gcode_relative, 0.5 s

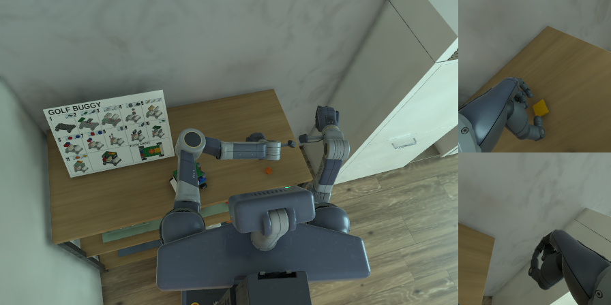R 521 -298 241, 49 -10 -87, 86 -9 50, 0, tips 17 40 106, 19 51 107, 7 44 67, -10 42 60, -22 40 55. L 509 -99 18, 0 0 -100, -98 -19 0, 27, tips 16 -18 106, 16 -76 108, 6 -43 74, -10 -41 66, -21 -39 60. Base. Camera -162 173 1268, 46 -11 -88, -6 -99 9

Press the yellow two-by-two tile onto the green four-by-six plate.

T2 G91 G1 X-0.4 Y-0.4 Z-18.4 A0.0 B0.0 C0.0 S17.1
T2 M100 (thumb) 0.1 -2.6 0.0
T2 M100 (index) 1.3 7.9 0.0
